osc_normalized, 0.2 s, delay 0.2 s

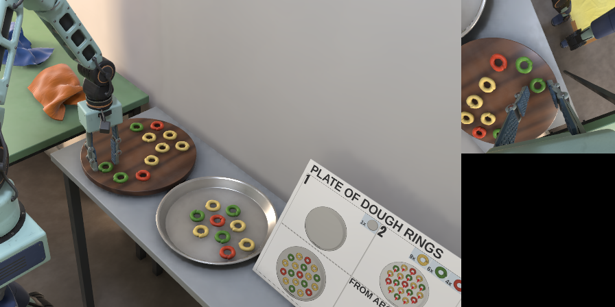R 421 183 57, 0 0 -100, -98 20 0, 47. Base. Camera -238 -874 1110, 57 52 -64, 71 -70 6

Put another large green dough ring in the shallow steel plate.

[0.004, 0.003, -0.005, 0.000, 0.000, 0.000, 0.32, 0.000, 0.000, 0.000]
